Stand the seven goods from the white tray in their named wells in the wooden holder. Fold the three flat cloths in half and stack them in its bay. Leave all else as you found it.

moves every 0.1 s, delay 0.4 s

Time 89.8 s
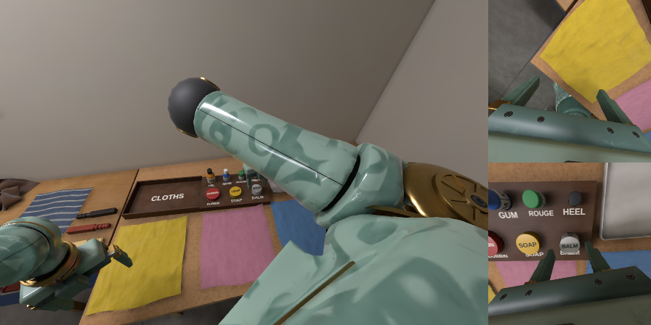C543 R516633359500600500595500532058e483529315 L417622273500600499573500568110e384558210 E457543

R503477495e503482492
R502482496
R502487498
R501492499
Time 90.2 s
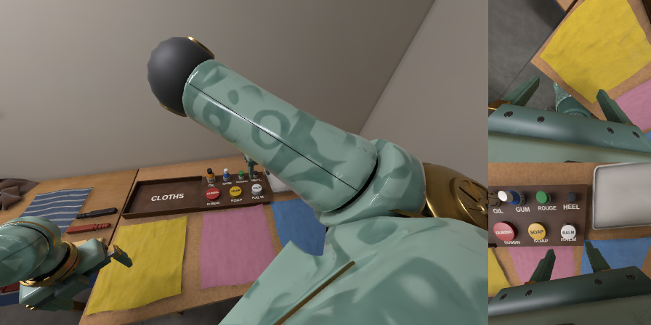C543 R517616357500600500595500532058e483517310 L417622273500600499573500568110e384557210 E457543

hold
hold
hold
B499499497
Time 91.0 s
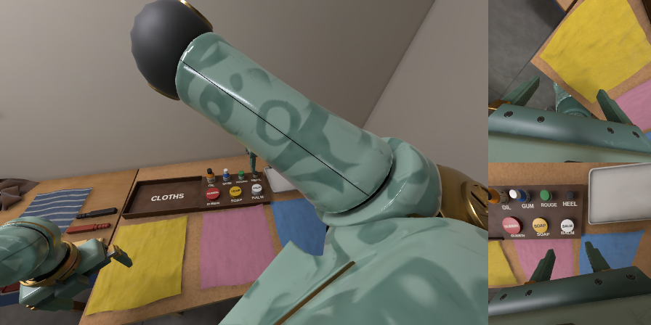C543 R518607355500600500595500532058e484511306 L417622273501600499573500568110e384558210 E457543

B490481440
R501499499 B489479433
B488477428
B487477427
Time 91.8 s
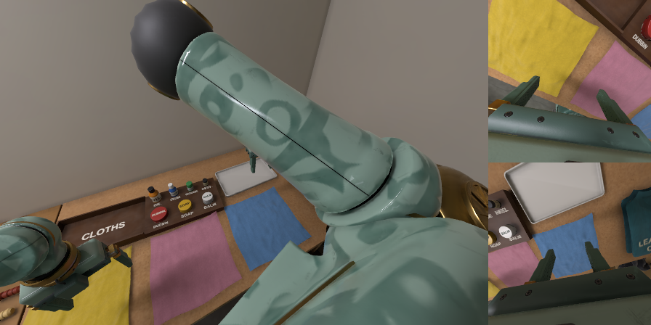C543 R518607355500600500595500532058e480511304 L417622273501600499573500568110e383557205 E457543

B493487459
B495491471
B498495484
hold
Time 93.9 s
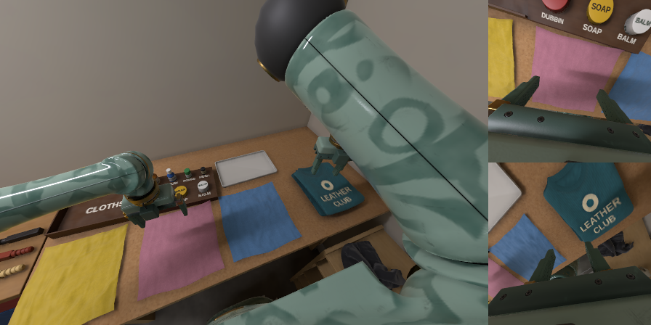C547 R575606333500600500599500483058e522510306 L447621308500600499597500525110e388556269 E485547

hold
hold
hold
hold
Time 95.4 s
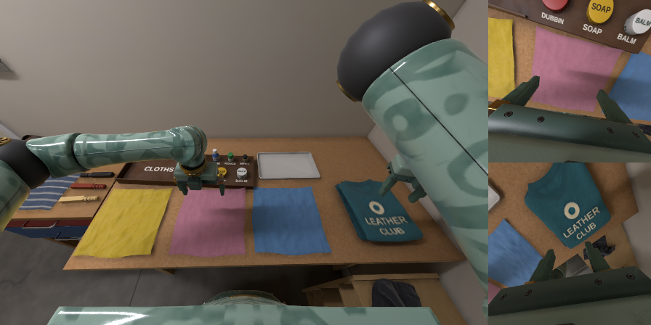C549 R613605309512599493592487463058e541517303 L469620320500600499600500500110e402556297 E500549

R543479500482485482500e501556499
R536477505480482482500e501558494
R528478511478480482500e500559489
R519481519476479483500e500559485
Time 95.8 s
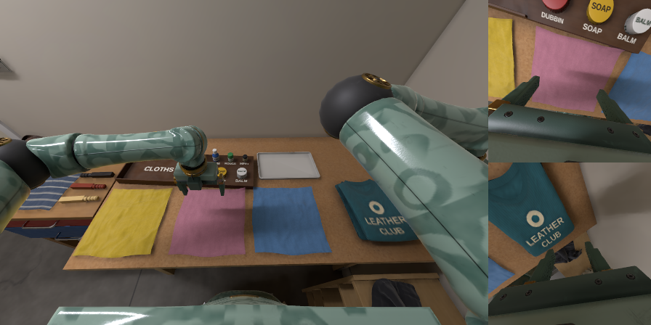C549 R634601305536591479590461482058e543534307 L469620320500600499600500500110e402556297 E500549

R509486525474479484500e500557480
R498493529473479485500e500553476
R489500531473479487500e499549472
R482508530474479489500e499544470
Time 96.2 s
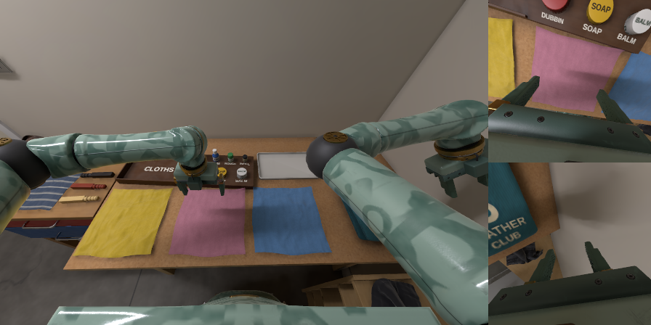C549 R648592308564569467576439522058e544559305 L469620320500600499600500500110e402556297 E500549

R477514528475481491500e498539470
R474519524477483492500e499533471
R474522520479485493500e499528472
R476521515483487494500e499522476
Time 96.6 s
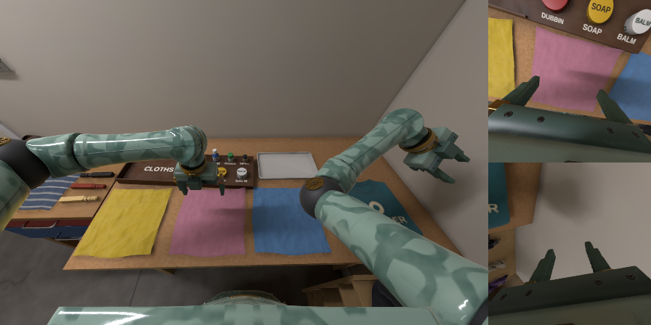C549 R646590321586541469550444566058e544581295 L469620320500600499600500500110e402556297 E500549

R480518510486490496500e499517480
R485514507490493497500e499511486
R491509504494496498500e500506491
R496503501
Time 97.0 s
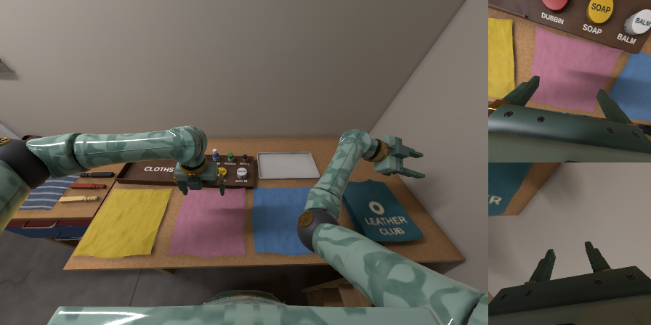C549 R635599331596521481525467591058e544596283 L469620320500600499600500500110e402556297 E500549

hold
R500500499
hold
hold
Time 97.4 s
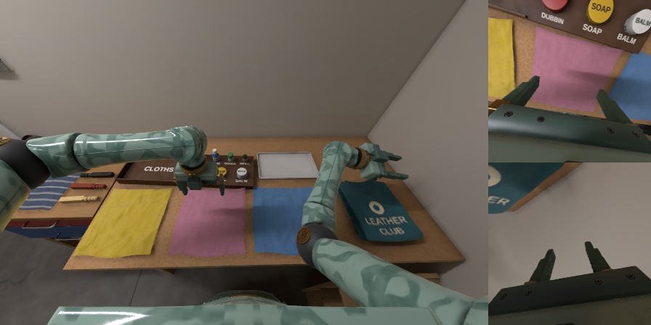C549 R629604334598515488515479597058e543601276 L469620320500600499600500500110e402556297 E500549

R501497500499499499500
R505491501497498497500
R510483503493496492500
R514473506488493487500
R515463510483491482500
R513454513478491477500e525511491
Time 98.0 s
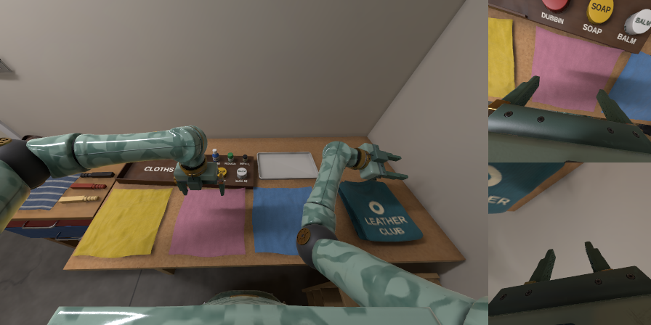C549 R629604334598515488515479597058e543602276 L469620320500600499600500500110e402556297 E500549

R508447518473490472500e530513488
R499444523467490466500e533513485
R486444529462491461500e537512482
R472451535458493455500e542511479
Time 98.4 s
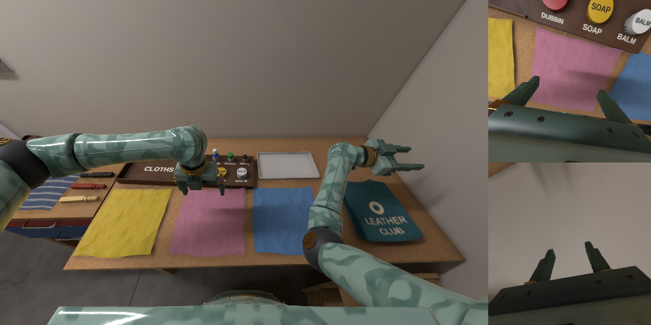C549 R635593337600495497503495600058e548604274 L469620320500600499600500500110e402556297 E500549

R456464539455495449500e546508475
R442484542453498444500e549505472
R436509539454498442500e552501470
R453530530461493456500e551496471
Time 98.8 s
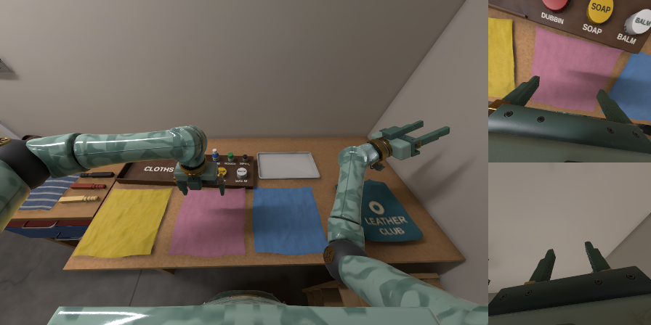C549 R634569347585453524499544590058e562609268 L469620320500600499600500500110e402556297 E500549

R483533518473487484500e542492478
R501526510482485505500e534491485
R503522506486484512500e529490488
R498521504486483512500e526489488
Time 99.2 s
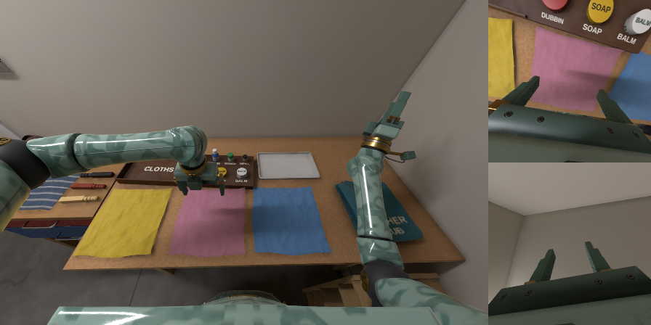C549 R609564366528439574554574540058e587611254 L469620320500600499600500500110e402556297 E500549

R497527501483482510500e527487487
R498538496478481506500e529486484
R501545490475480502500e528484483
R502542483476479500500e526483484
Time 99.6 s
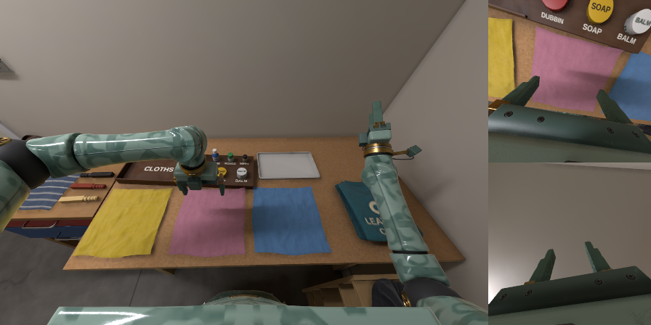C549 R608574371513460591545584531058e597608250 L469620320500600499600500500110e401556297 E500549

R501537477477480499500e525482485
R500531472479481500500e523481486
R499523470481482500500e521481488
R498517468483482500500e519481491
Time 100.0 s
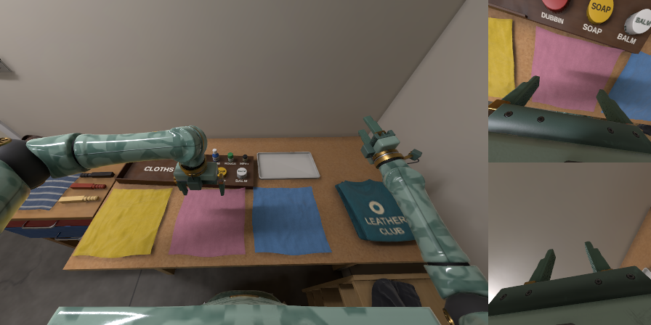C549 R607590369488491599530595512058e609602243 L469620320500600499600500500110e401556297 E500549

R498512469485483501500e516482492
R499508470488485501500e514483494
R499504473490487500500e512485495
R499502476491488500500e510487497
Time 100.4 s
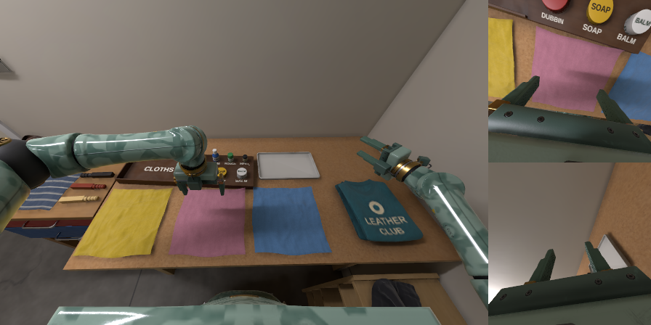C549 R607603357460521589530595491058e619594237 L469620320500600499600500500110e401556297 E500549

R499501480493490500500e508489498
R500499484495492500500e506491498
R500499488497494500500e504494499
R499499493498497500500e502497499
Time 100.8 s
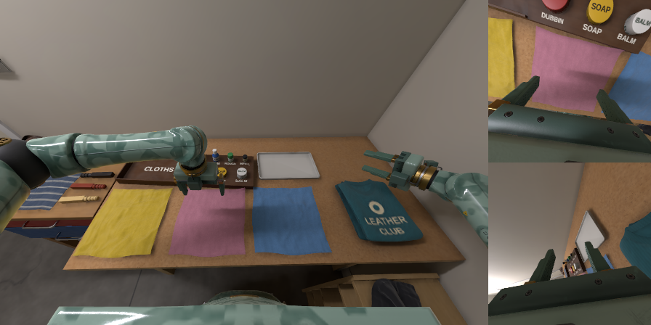C549 R606607344441536573532593480058e625587233 L469620320500600499600500500110e401556297 E500549

hold
hold
hold
R498500500500499500500
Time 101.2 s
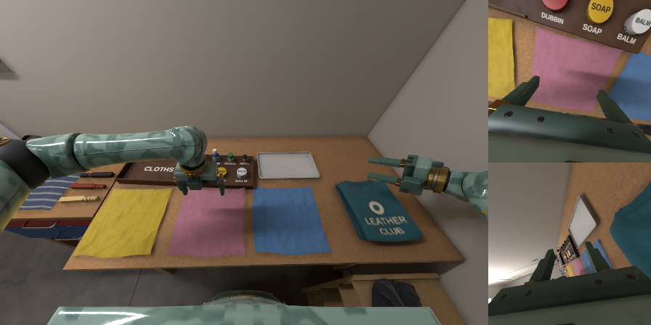C549 R606607337433541562535591477058e628583232 L469620320500600499600500500110e401556297 E500549

R492499500501496499500
R482499501502492496500
R471498501503488494500
R462497500504484492500
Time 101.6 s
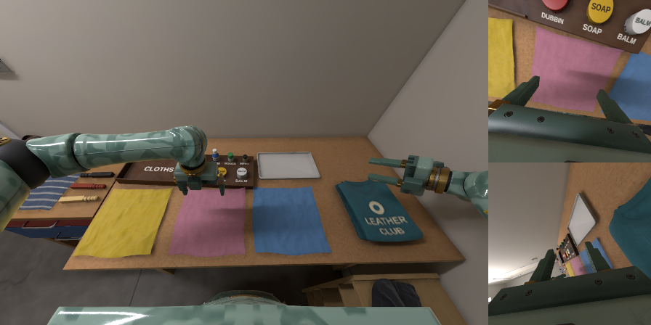C549 R606607336432542561535591477058e628582232 L469620320500600499600500500110e401556297 E500549

R456497498506479489500
R452497495508475487500e500495524
R450497491509473485500e500492526
R451498487510471483500e499490527
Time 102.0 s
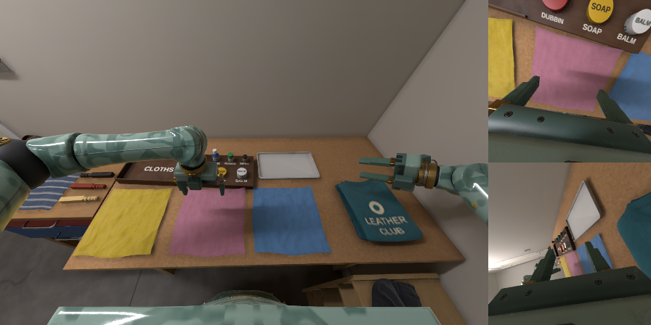C549 R596607337427544552544589486058e628583235 L469620320500600499600500500110e402556297 E500549

R455499483511468481500e499487529
R462501480512467479500e500485529
R471502478512467478500e500482528
R480503478512467478500e500479526
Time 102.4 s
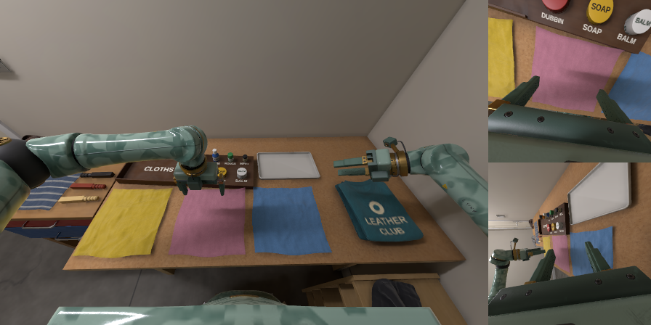C549 R575606334422556528561577517058e628581245 L469620320500600499600500500110e401556297 E500549

R489503479512467478500e499477524
R497503481512469477500e500477521
R504503484511471478500e500476518
R510502486509474479500e500477515
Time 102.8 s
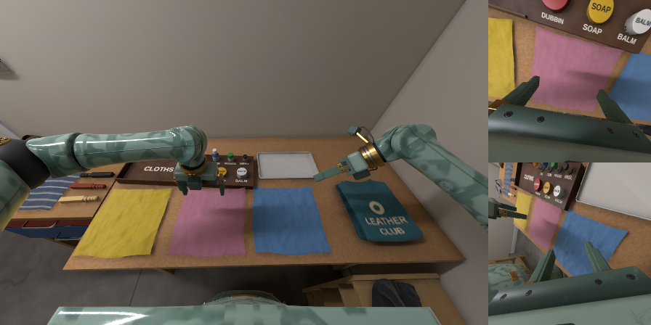C549 R559606325436576504562550561058e628574258 L469620320500600499600500500110e402556297 E500549

R514500489508477481500e500478512
R515500491506479482500e501481509
R514499493505483485500e500482507
R513498495504486487500e500483506
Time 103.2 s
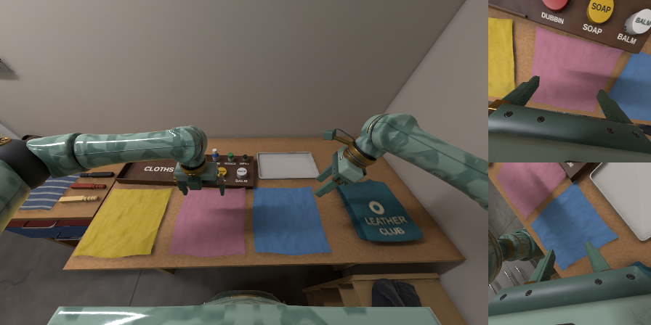C549 R560608317469595495534516593058e628562268 L469620320500600499600500500110e402556297 E500549

R511497496503489490500e501488503
R508498498502493493500e500493502
R505499499501497496500
R502499499500499499500
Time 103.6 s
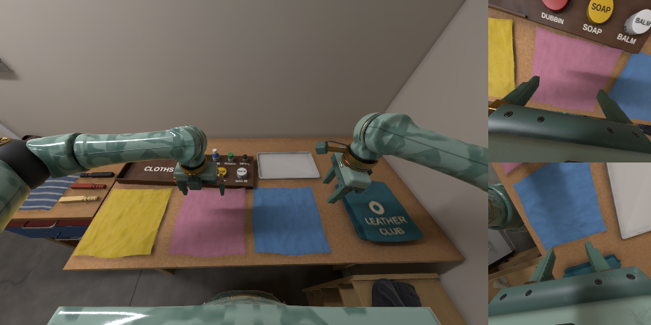C549 R566608314491600498511503599058e628555271 L469620320500600499600500500110e402556297 E500549

hold
hold
R499500500500500500496 L500499500500500500460
L502500499500502500460
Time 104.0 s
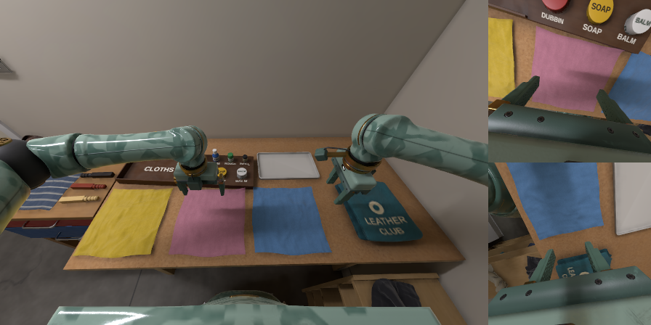C549 R569608313500600500502500600058e628552272 L469620320500600499600500500110e402556297 E500549

R500501500500500500496 L504501499500504500460
R500502500 L507502499500507500473
R500503499500500500496 L510502499500510500500
R500505500 L513503498500513500500
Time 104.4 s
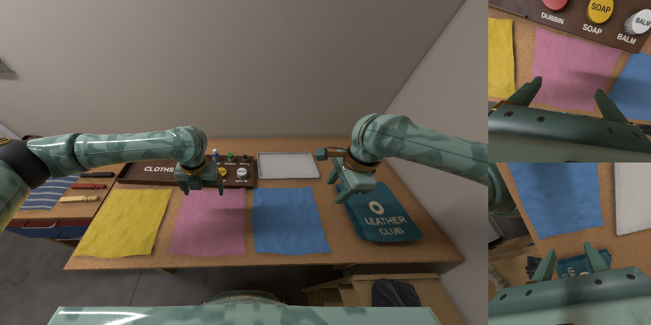C549 R569608313500600500502500600054e628552272 L469620320500600499600500499086e402556297 E500549

R500506500 L516503497500515500500
R500507500 L517504497501516500500
R500508500 L517504498501517500500
R500509500 L517504497500517500500
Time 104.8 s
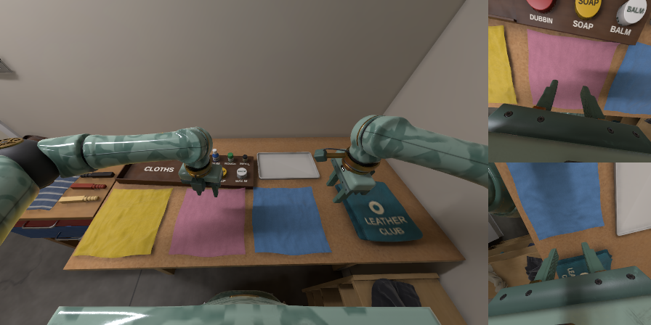C549 R569609313500600500502500600046e628553272 L473622320500600499599500484044e405557299 E500549

R500510501 L517504497500517500500
R500512501 L517504498500516500500
R499513501500499500500 L517504498500516500500
R499513500 L517505497500517500500
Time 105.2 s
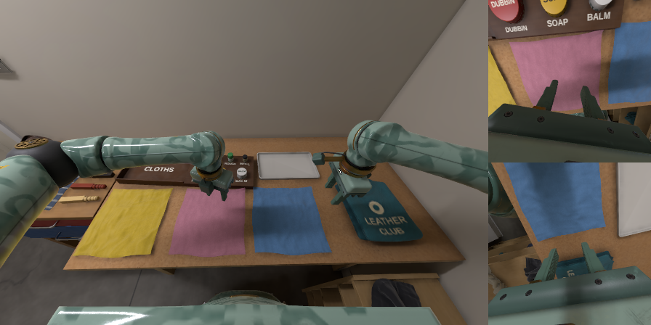C549 R569613314500600500502500600046e627554272 L480623319500600500593500462044e410559300 E500549

R500513500 L517504497500517500500
R500512501 L517504497501516500500
R500511501 L517504497501516499500
R500511501 L517504497500517499500
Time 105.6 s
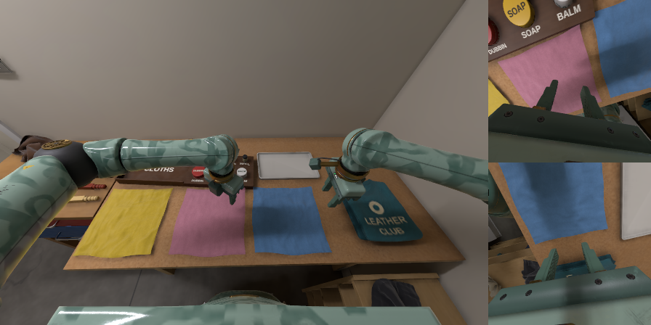C549 R568618314500600500501500600046e627557272 L487625318499600499580500440044e417562302 E500549

R499510501 L517504498500517500500e516510500
R500509500 L517504498500517500500
R500509500501499500500 L517504497500516500500
R500508501 L517504497501516500500
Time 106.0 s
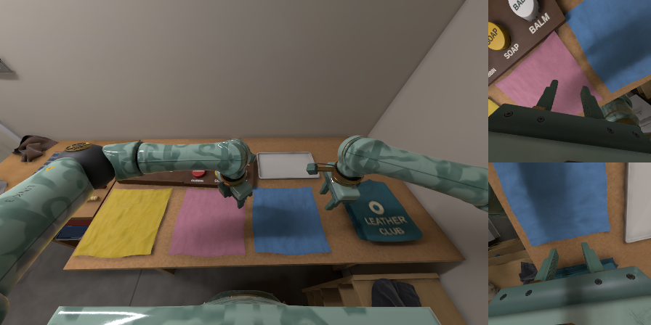C549 R569624314500600499501501600046e626559272 L495627317500600500562500421044e424565303 E500549

R500507500 L517504497501517500500
R500506500 L516504498500516500500
R500505500 L516504498500515500500
R500504500 L514503498500514500500
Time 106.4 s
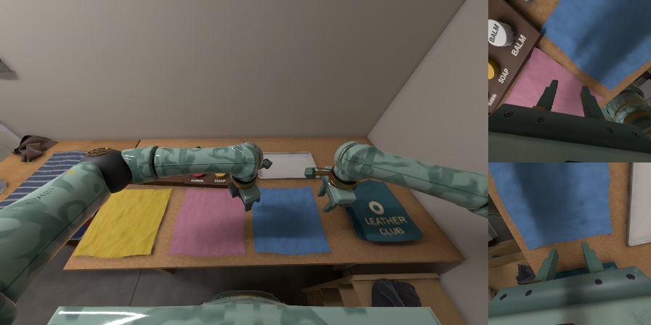C549 R569629315500600500500500600046e625562272 L504630316500600500537500407044e433569304 E500549

R500504500 L512503498500512500500
R499503500 L510502498501510499500
R499503500 L508502498501508499500
L505501499500505500500
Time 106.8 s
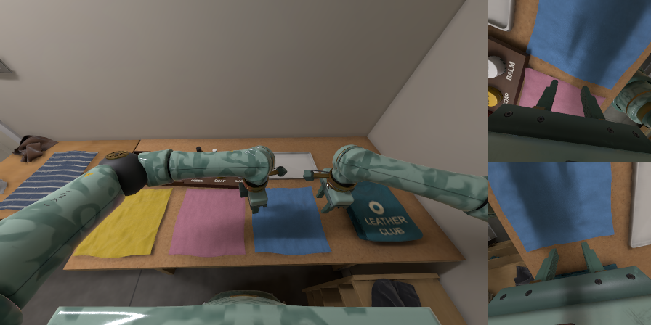C549 R569631315500600500500500600046e625563272 L510631315500600500516500401044e439570303 E500549

L503500499500503500500
R500500500
hold
L500500500
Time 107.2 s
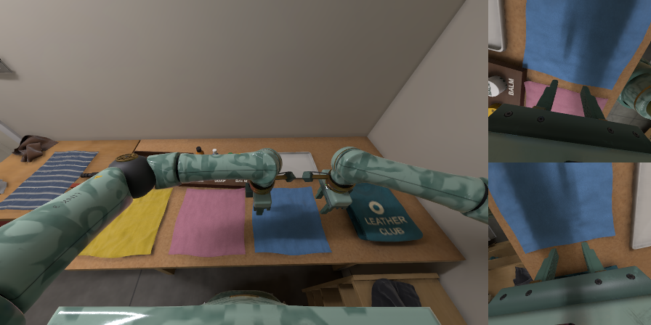C549 R568633315500600500500500600046e625564272 L514633315500600500502500400044e443572303 E500549

hold
R500500499
R500504498 L500504499
R500509498 L499510499
R499516497 L499516499
R499521496 L499520498500501501500
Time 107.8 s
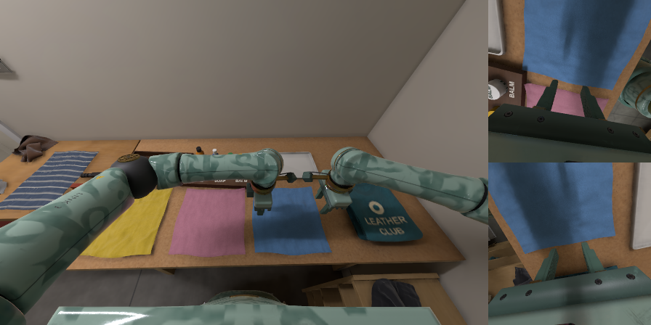C549 R568633315500600500500500600046e625564272 L515633315500600500500500400044e444572303 E500549

R499521495 L499521498
R499519496 L499519499
R499516497 L499517499
R500514498 L499514499
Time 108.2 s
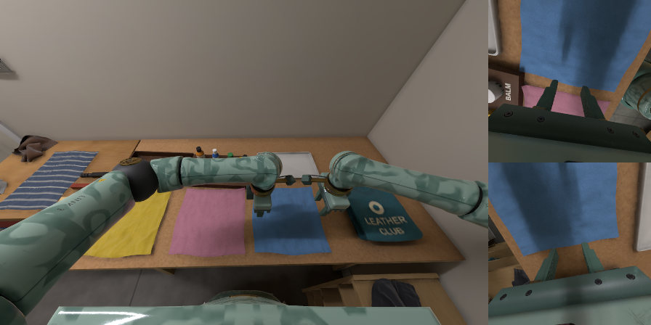C549 R568637315500600500500500600046e624566272 L514637315500600500500500400044e444574302 E500549

R500511499500500501500 L499511500
R499508500 L500508500
R500505500 L500506499
R500503500 L499504499
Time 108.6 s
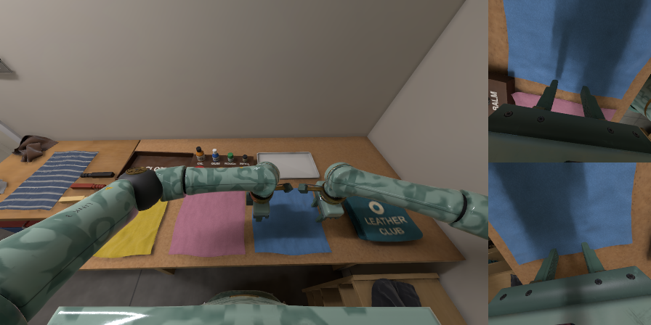C549 R568646313500600500500500600046e623570271 L514646314499600500499500400044e445579299 E500549

L500501500
hold
hold
hold
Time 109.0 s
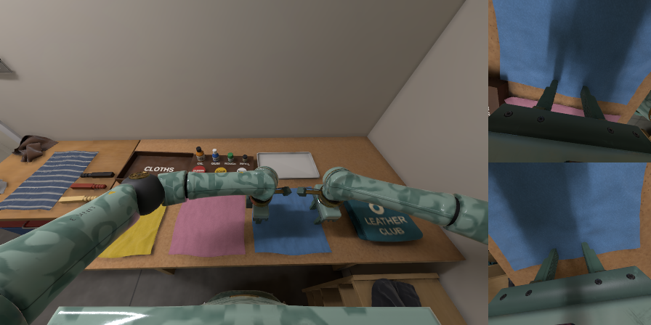C549 R568650313499600500500500600046e622572271 L514650314499600500499500400044e445581298 E500549

hold
R500501499 L500501499
R500502499
R500502500 L500502500
R500503499 L500503500
hold
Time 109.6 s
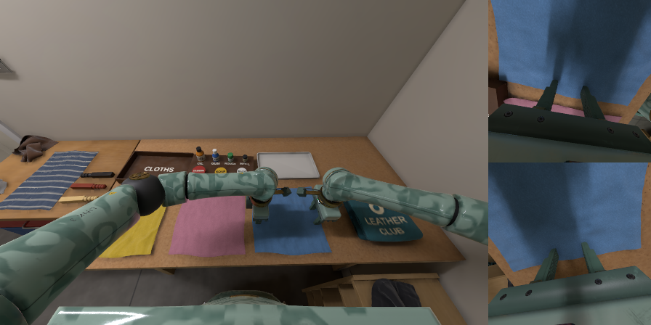C549 R568650313499600500500500600046e622572271 L514650314500600500499500400044e445581298 E500549

R500503499500500500497
hold
hold
hold
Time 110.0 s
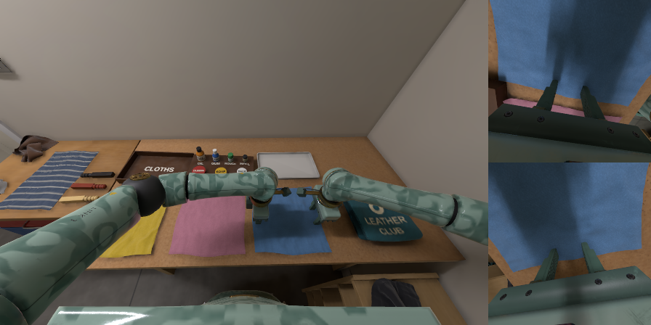C549 R568651313500600500500500600045e622572271 L514651314500600500499500400044e446582298 E500549

hold
R500503500500501500495 L500502500500500500495
hold
R500502501501500500495 L499502500500500500495
hold
L499502500500500500497
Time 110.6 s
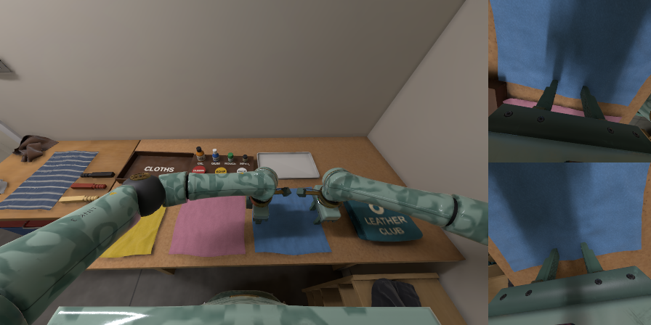C549 R568651313500600500500500600042e622572271 L514651314499600500499500400044e446582298 E500549

hold
hold
hold
hold
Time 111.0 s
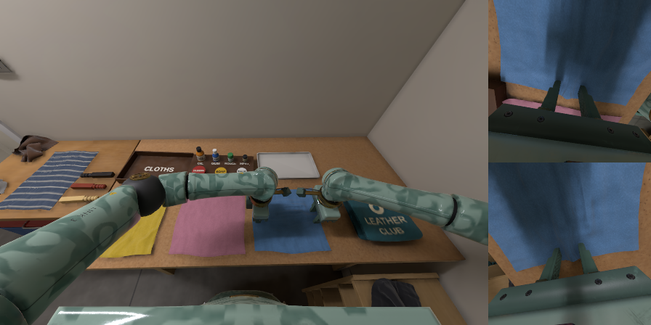C549 R568651313500600500501500600033e622572271 L514651314499600499499499400035e446582298 E500549

hold
R500502501500500500495 L500502501501500500495
hold
L499502500500500500495
R500502501501500500495
L499502500500500500497
R500502500501500500497
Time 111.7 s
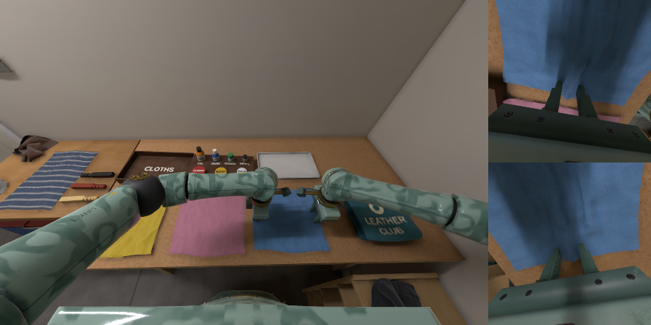C549 R568651313500600499501501600028e622572271 L514651314500600500499500400027e446582298 E500549

hold
hold
hold
hold
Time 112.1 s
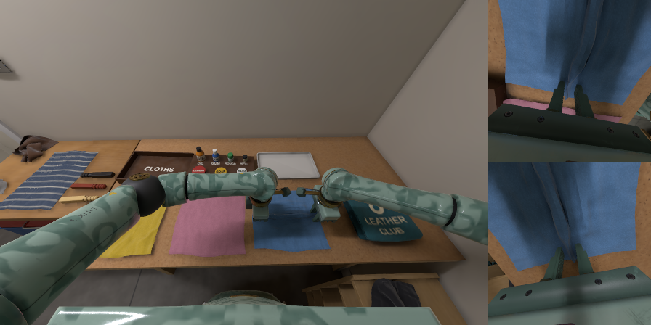C549 R568651313500600500501500600021e622572271 L514651314500600500499500400020e446582298 E500549

R500502501500500500494 L499502501500500500494
hold
R500502501500500500494 L499502500500500500495
hold
R500502501501500500497 L500502500500500500497
hold
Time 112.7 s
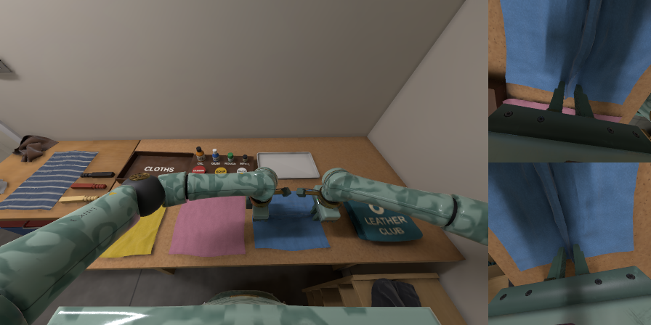C549 R568651313500600500501500600015e622572271 L514651314500600500499500400014e445582298 E500549

R500502500500500501497 L500502500500500500497
hold
R500502500500500500500
L500502500500499500504
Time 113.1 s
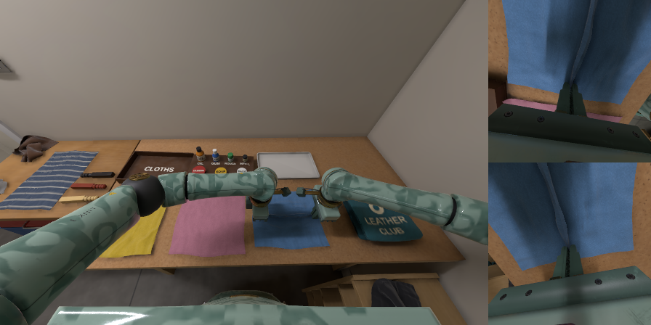C549 R568651313500600500501500600003e622572271 L514651314500600500499500400003e445582298 E500549

hold
R500502500500500500504 L500502500500500500500
hold
hold
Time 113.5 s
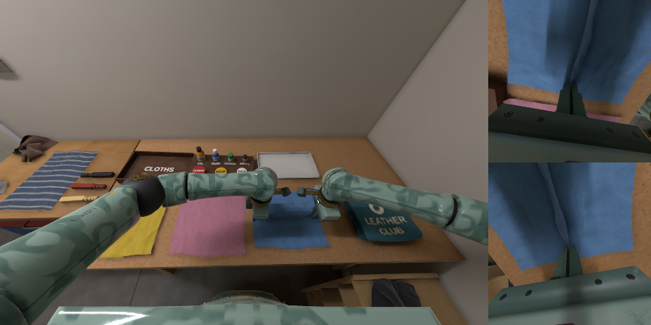C549 R568651313500600500501500600002e622572271 L514651314500600500499500400002e446582298 E500549

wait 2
R500500500 L500500500
R500497500 L500497500
R500491500 L500491500
R500485499 L499485499
R500481499 L499482499
R500479500 L500479499
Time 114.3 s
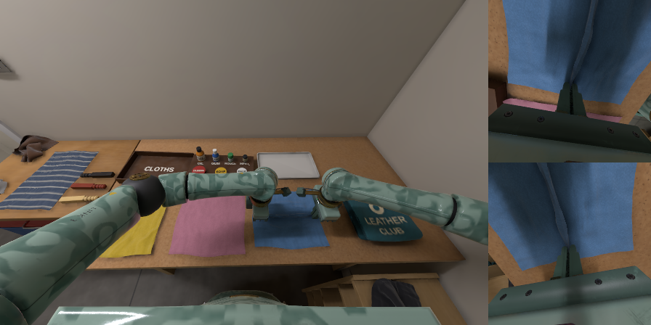C549 R568650313500600500501500600002e622572271 L514651314500600500499500400002e446582298 E500549

R500478500 L500477500
R500477499 L500477500
R500477499 L500477499
R500477500 L500477499
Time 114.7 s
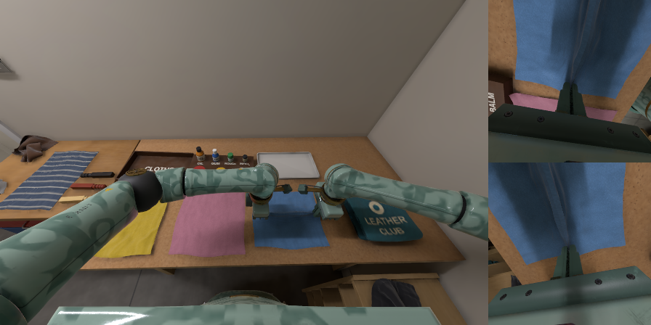C549 R568645313500600500501500600002e623570271 L514645314500600500499500400002e444579299 E500549

R501477500 L499477500
R501477499 L499477500
R500477499 L500477499e500488505
R500477500 L500478499e500488504
